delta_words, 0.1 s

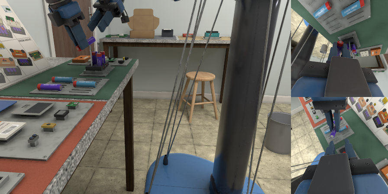R -167 32 782, -37 65 -66, -88 -4 47, 33. L -199 80 692, 26 91 32, -72 -4 70, 17. Base. Camera 1001, 0 35 94, 100 0 0

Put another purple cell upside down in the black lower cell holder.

R down 2 near 19 tipnear 8 cw 3 tipleft 3 open 3 L left 2 up 11 away 6 tipaway 2 ccw 8 tipright 3 close 5 B500500500
